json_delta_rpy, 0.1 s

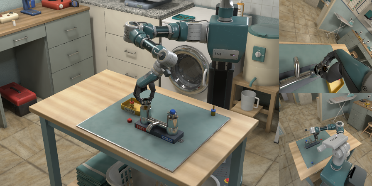R 534 -317 158, -1 1 -100, 37 -93 -1, 26, tips 16 26 124, 24 67 125, 6 67 125, -10 43 56, -22 42 51. Base. Camera 2014 59 1001, -85 -23 -47, -26 97 -1

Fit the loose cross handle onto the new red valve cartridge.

{"arm": {"position": {"x": 0.2, "y": 0.0, "z": -5.0}, "grip": 0.12}}
